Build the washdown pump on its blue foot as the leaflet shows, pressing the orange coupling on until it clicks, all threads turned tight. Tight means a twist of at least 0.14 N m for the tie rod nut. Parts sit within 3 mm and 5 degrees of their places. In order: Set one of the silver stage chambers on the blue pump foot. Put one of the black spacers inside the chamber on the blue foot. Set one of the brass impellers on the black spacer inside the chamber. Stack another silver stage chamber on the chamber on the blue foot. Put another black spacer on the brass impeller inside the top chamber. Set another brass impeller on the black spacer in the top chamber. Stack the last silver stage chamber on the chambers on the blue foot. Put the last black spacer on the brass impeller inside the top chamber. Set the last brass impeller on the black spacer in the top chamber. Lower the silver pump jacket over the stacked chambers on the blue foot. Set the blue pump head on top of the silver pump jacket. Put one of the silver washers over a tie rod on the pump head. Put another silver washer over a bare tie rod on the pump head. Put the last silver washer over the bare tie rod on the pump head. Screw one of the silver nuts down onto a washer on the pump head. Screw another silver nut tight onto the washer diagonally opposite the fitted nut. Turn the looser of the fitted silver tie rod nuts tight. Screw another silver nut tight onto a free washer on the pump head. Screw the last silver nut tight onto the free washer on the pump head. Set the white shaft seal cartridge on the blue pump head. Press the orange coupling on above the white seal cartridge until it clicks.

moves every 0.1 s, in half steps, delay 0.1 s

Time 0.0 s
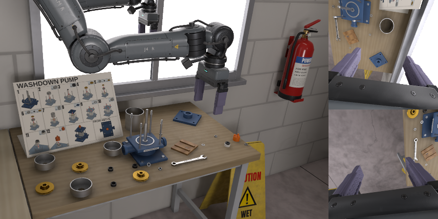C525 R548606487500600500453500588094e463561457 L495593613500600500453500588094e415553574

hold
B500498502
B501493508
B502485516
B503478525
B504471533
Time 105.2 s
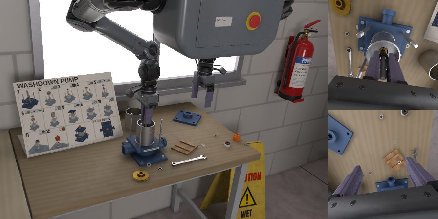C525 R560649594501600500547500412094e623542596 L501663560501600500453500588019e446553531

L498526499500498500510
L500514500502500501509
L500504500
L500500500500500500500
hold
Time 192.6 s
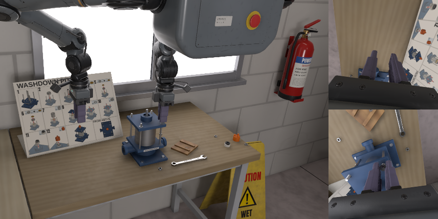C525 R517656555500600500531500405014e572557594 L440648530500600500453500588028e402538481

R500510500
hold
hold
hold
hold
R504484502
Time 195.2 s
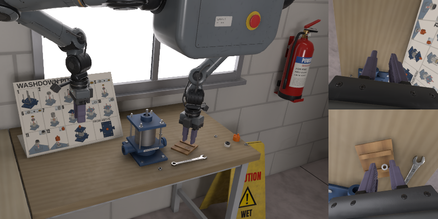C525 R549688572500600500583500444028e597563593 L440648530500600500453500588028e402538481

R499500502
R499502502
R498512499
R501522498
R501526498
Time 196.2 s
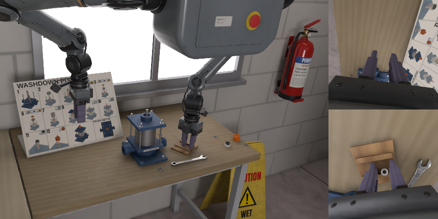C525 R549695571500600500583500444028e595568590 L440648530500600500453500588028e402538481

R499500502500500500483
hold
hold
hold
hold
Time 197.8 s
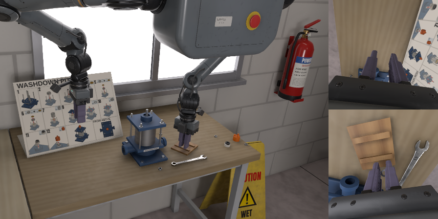C525 R542690563500600500583501444014e590568590 L440648530500600500453500588028e402538481

R487518482
R495522493
R499524497
R498522499
R500512500
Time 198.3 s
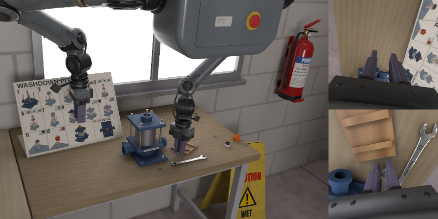C525 R539696558500600500583500444014e585573586 L440648530500600500453500588028e402538481

hold
hold
hold
R500500500500500500514
hold
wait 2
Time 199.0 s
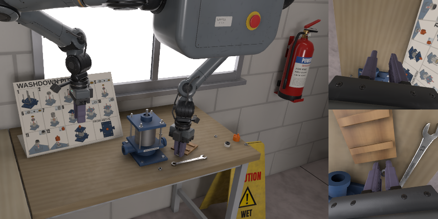C525 R539697558500600500583500444014e586574586 L440648530500600500453500588028e402538481

hold
hold
hold
hold
R495500493
R490500488
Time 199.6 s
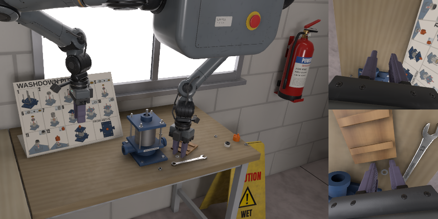C525 R539697558500600500583500444028e585574586 L440648530500600500453500588028e402538481

R490504485
R492506489
R496504495
hold
hold
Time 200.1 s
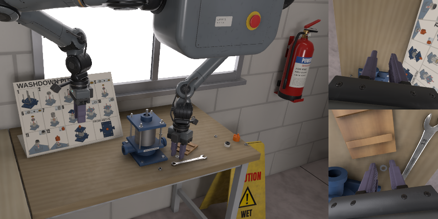C525 R537697555500600500583500444028e584575584 L440648530500600500453500588028e402538481

R498502499499500502483
hold
hold
hold
hold
hold
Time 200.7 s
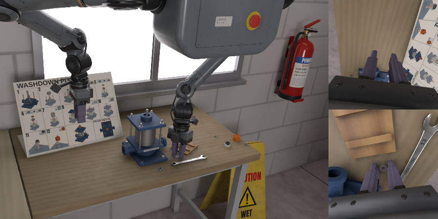C525 R537697555500600500583500444014e584575584 L440648530500600500453500588028e402538481

hold
R501502498
hold
hold
R501484498
R501460498e506478519
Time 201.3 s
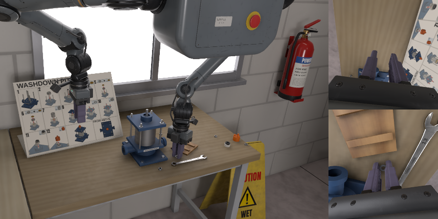C525 R537696555499600500583500444014e584574585 L440648530500600500453500588028e402538481

R501434503
R501414503
R499402502
R496398503e509452530
R486398509e497448528
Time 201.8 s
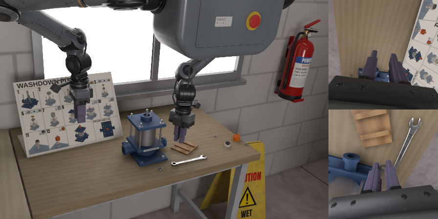C525 R536672555499600500583501444014e589563593 L440648530500600500453500588028e402538481

R475402516499502497500e487450525
R458414527499508497500e475456521
R443430540500516500500e465460515
R429450548500518500500e455470508
R422466553499520497500
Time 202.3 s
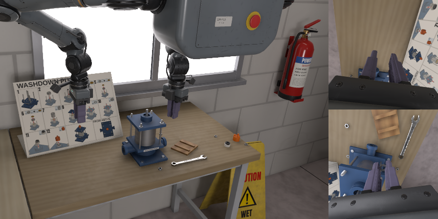C525 R524651564499600500577501437014e582551598 L440648530500600500453500588028e402538481

R418480551498520499500
R424488548500518500500
R446500537502512501500
R468508522
R486508509500500500500
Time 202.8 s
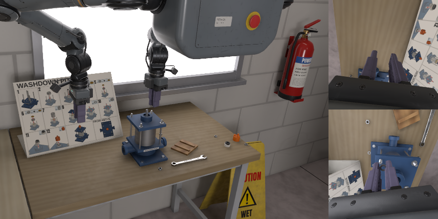C525 R507649575500600500568500427014e571550596 L440648530500600500453500588028e402538481

hold
hold
hold
R502512501
R501522503
R502524501
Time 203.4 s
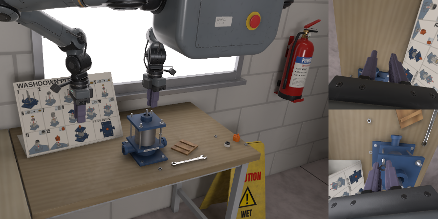C525 R506651576500600500568500427014e570551596 L440648530500600500453500588028e402538481

R500518500
R500514500
R500512500
hold
hold
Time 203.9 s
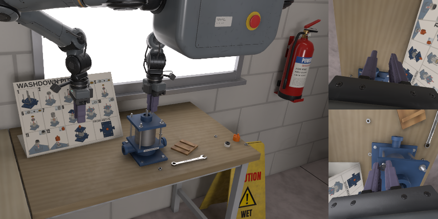C525 R507655576500600500568500427014e570553595 L440648530500600500453500588028e402538481

hold
R500508500
R500514500500500500510
R500510500
hold
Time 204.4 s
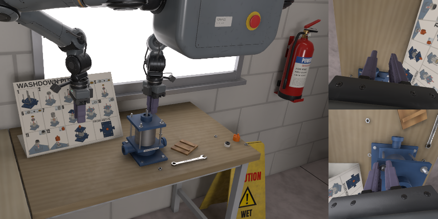C525 R507657576500600500568500427014e569554594 L440648530500600500453500588028e402538481

hold
R500500500
hold
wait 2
R499482502
R496464503500498500504
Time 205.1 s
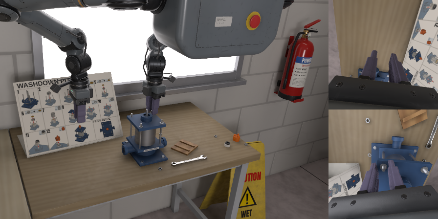C525 R507657576500600500568500427024e569554595 L440648530500600500453500588028e402538481

R485456510500484500500
R476458515500464500500e477460508
R470468518500440500500
R472484519500420500500
R472498519500410500500
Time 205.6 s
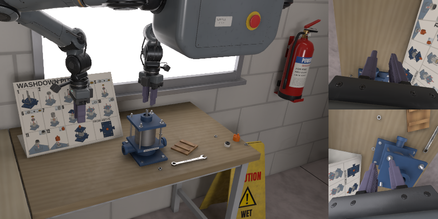C525 R501647579500600500589500455028e564545596 L440648530500600500453500588028e402538481

R471504521500408500500
R469512520500408500500
R473524517502414501500
R478548516502436501500e461506479
R479568514500460500500
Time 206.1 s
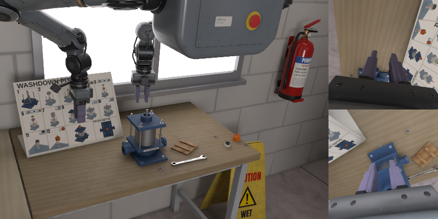C525 R493651584500600500594500535028e553542592 L440648530500600500453500588028e402538481

R484580509500480500500
R491582504
R499566502
R499542502
R499520502
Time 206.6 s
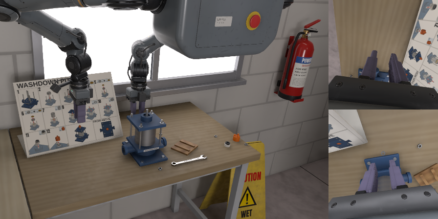C525 R491671586500600500588500547028e547553584 L440648530500600500453500588028e402538481

hold
hold
hold
hold
R500510500e499508502 L500510500e500510500
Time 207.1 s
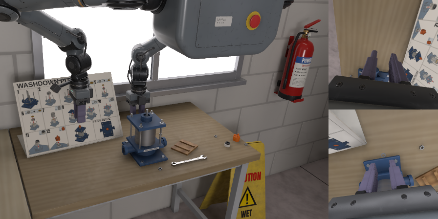C525 R491672586500600500588500547028e547554583 L440648530500600500453500588028e402538481

R500526500e499524502 L500526500e500526500
R501540498e500540500 L501540498e500542500
R502548501e501548498 L500548500e502548501
R502554501e498550495 L500554500e503550504
R500550500e497546496 L500548500e501546503
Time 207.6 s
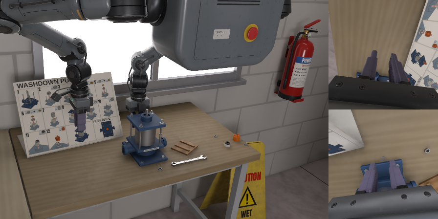C525 R491684586500600500588500547028e546565583 L440660530500600500453500588028e403549481

R500540500e501540503 L500540500e500540500
R500526500e505530507 L499526502e499534497
Re503514506 L500510500
R499502502
hold
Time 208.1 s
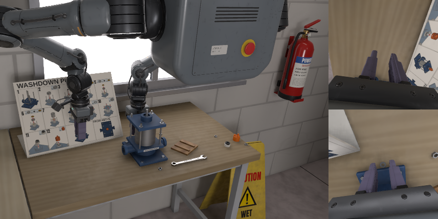C525 R491689587500600500588500547028e547571584 L440666530500600500453500588028e402556481

hold
L500502500
R500502500
R498514499
R498526499
R498528499
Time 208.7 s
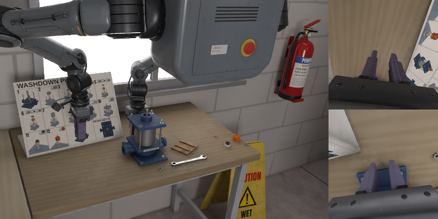C525 R490692586500600500588500547028e546573581 L440666530500600500453500588028e402556481

R498524499
R498520499
R500516500
R500508500
hold
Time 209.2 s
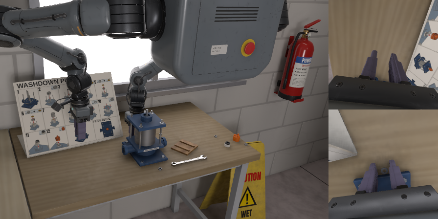C525 R490697586500600500588500547028e544577578 L440666530500600500453500588028e402556481

R500502500500500500484
hold
hold
hold
R501502498500500500497
hold
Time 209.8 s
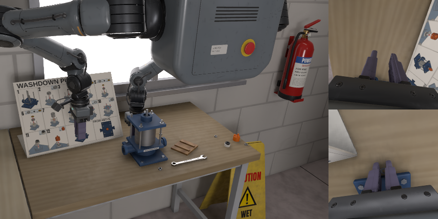C525 R490697586500600500588500547014e544577578 L440666530500600500453500588028e402556481

hold
R500500500 L500498500
R500490500e500488500 L500488500e501488503
R500474500e500472500 L500474500e501470503
R499458502e503458504 L500458500e500460500
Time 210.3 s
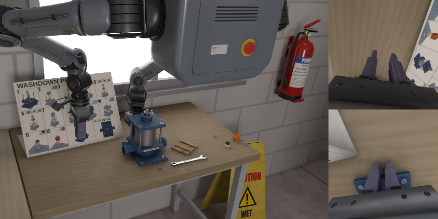C525 R490696586500600500588500547014e544574578 L440664530500600500453500588028e402553481

R500448500e504452509 L500450500e499458497
R502454501e503456506 L500454500e500460500
R500462500e500462500 L500462500e501462503
R500466500e499464497 L501466498e501464503
R500468500e498466495 L500470500e502466501
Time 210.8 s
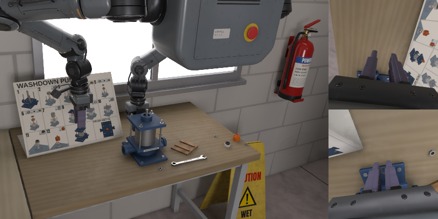C525 R490683586500600500588500547014e544562579 L440652530500600500453500588028e402541481

R500482500e497478489 L500482500e503474504
L500494500e503488504
R501500498
hold
hold
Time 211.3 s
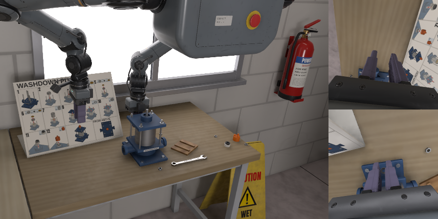C525 R490680586500600500588500547014e544559578 L440648530500600500453500588028e402538481

R500496500
R500484500
R500466500
R498442499
R498424495500502500500
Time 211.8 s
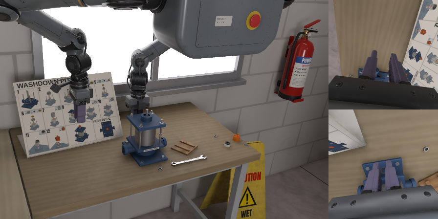C525 R490675586500600500588500547014e546554583 L440648530500600500453500588028e402538481

R499416486500506500500
R499418477498514499500
R498436474498544499500
R498456474500572500500
R496470469500584500500e510508503
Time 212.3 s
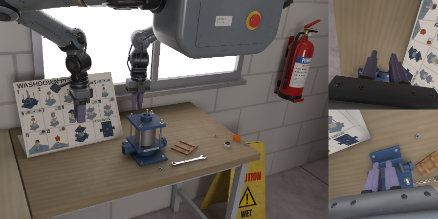C525 R490655582500600500595500532014e551545590 L440648530500600500453500588028e402538481

R495476463498586499500e505514498
R495482463498586499500e503520495
R497486467500586500500
R497490471500580500500
R496494473498570499500
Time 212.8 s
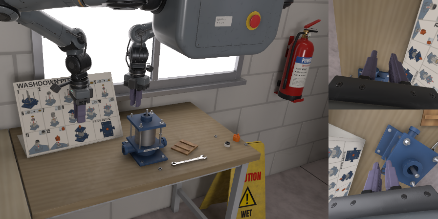C525 R489649572499600500585501447014e554551589 L440648530500600500453500588028e402538481

R497502476498542499500
R496508478
R499506486
R500502496
hold
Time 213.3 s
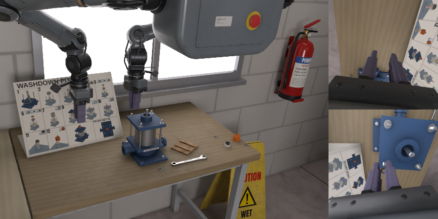C525 R488649566500600500568500427014e553554587 L440648530500600500453500588028e402538481

hold
R498512499
R496522498
R497522496
R498518499
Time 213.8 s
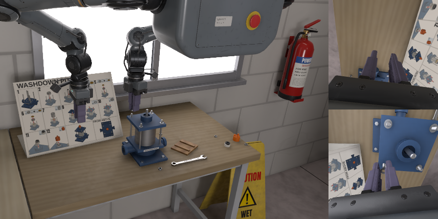C525 R488652566500600500569500427014e552555586 L440648530500600500453500588028e402538481

R502516501
R502512501
R500506500
hold
hold
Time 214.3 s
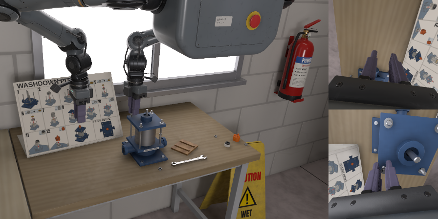C525 R488655566500600500569500427014e552557585 L440648530500600500453500588028e402538481

hold
R500508500
R500514500500500500510
R500512500
hold
hold
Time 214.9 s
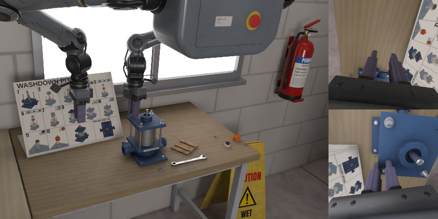C525 R488658566500600500569500427015e552558585 L440648530500600500453500588028e402538481

hold
hold
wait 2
R500482500 L515506492500502500500
R502460501 L534512487500506500500
R511436506e507452529 L557520478500508500500
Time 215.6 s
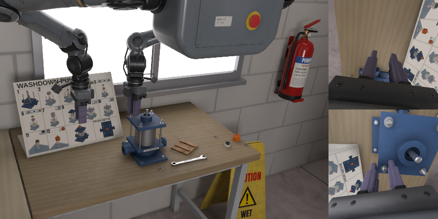C525 R488653566500600500569500427024e552556586 L444650529500600500455500589028e403539482

R524422510500502500504e512426541 L571528472500512500500
R550438520501504498500e535434544 L585532468500514500500
R575468529501506498500e561450544 L590532467498514499500
R590502532500506500500e575476538 L592532472500514500500
R590528532498508499500e580498529 L590532480500514500500
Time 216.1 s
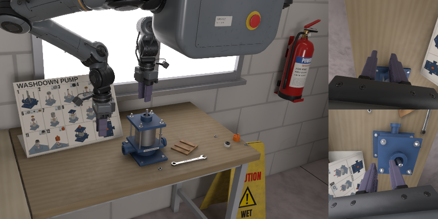C525 R503641572500600501566501425028e564542597 L466658521500600500466500594028e409550491

R588542531498508499500 L592534485500516500500
R585544532500506500500 L591534494500516500500
R586546535500506500500e588524506 L593534504500514500500
R587548533500508500500e585522502 L593534513500514500500
R587548533500508500500 L592534522500516500500
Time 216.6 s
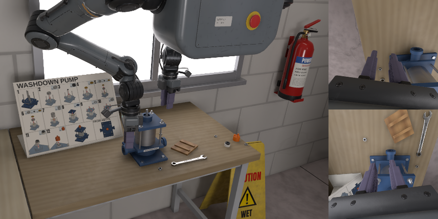C525 R527654581500600500560500420028e587546600 L492667520500600500480500598028e426564507

R584546534500506500500 L589534529500516500500e583538553
R584544534500506500500 L585538532500518500500e584532547
R584546534500506500500 L580546529500518500500e585532536
R585546532500506500500 L569556523e576534523
R585546532502506501500 L551560518501504498500
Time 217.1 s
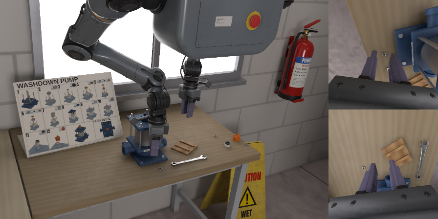C525 R548665590500600500556499417028e603548599 L513678527500600500494500600028e445572517

R585546532502506501500 L527552510
R585546532500508500500 L509538505500500500500
R584546534500510500500e542504484 L501520503
R582546533500510500500e535504485
R577548530e529510484
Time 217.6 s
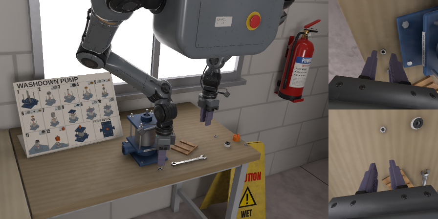C525 R574679600500600500548500413028e620551594 L518688530500600500495500600028e456578518

R570546526500504500500e521514486
R550538517e510514490
R527528512e501512494
R509514505e496506498
R502504501
